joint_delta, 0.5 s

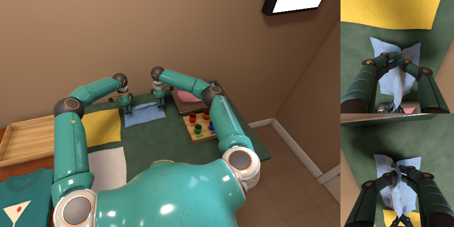R joints 100 36 -70 61 84 -86 -135, 630 -96 919, 10 0 -99, -99 -2 -10, 0, tips 0 -6 144, 12 9 146, -12 10 146. L joints 118 35 -109 61 -64 68 44, 626 90 918, 9 0 -100, 100 1 9, 0, tips 0 6 143, 12 -7 146, -12 -7 145. Torso joints 449. Base. Camera -118 29 1685, 64 -16 -75, -26 -97 -1

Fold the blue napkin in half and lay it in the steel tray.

R530528489546485523528501t500507497i500494498m500494498 L536518496528472478526500t500494497i500507497m500503499 B500500500
